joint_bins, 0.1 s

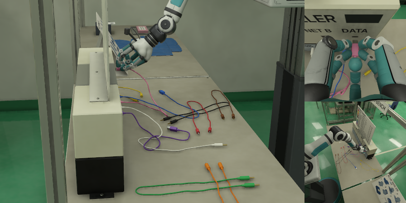R joints -21 70 82 -136 23 -63, 781 208 177, 74 0 -68, -55 -59 -59, 23, tips 0 -25 147, 23 -8 147, 10 9 146, 13 -17 93, -12 -7 145. Torso joints 970. Base. Camera 896 2068 716, -12 -93 -35, -99 13 0

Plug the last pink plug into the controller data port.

128 129 126 129 127 126 14 128 128 128 128 128 128 128 128 128 128 128 128 128 128 128 128 128 128 128
